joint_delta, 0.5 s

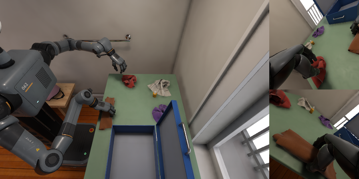R joints 42 34 -80 121 9 -91 92, 434 26 20, -1 0 -100, 100 1 -1, 58, tips 17 7 123, 27 82 125, 6 83 124, -15 79 121. L joints -5 68 4 130 65 -67 11, 495 321 151, 0 1 -100, -91 41 0, 26, tips 16 -25 124, 25 -68 124, 6 -68 125, -14 -68 121. Torso joints 617. Base. Camera 666 -450 825, -5 65 -76, 100 5 -2

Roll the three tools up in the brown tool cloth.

R497501494498488504504485t501521498i499488499m500493499r500498499 L500500500500500500500501t500500500i500500500m500499499r500501500 B500500500
